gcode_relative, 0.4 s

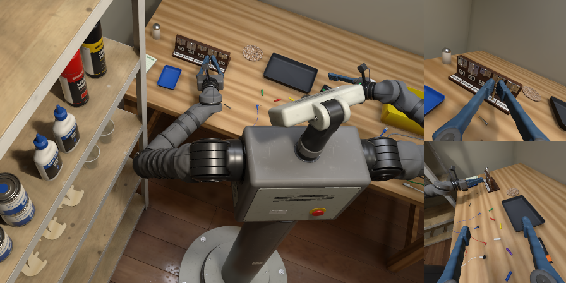R 474 -249 168, 47 69 -55, 82 -57 -2, 124. L 670 165 85, 98 -8 -20, -5 -99 14, 6. Camera -526 396 1495, 50 -13 -86, -7 -99 11

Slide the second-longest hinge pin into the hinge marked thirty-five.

T2 G91 G1 X18.1 Y-5.0 Z1.1 A4.1 B-5.3 C-0.9 S7.7
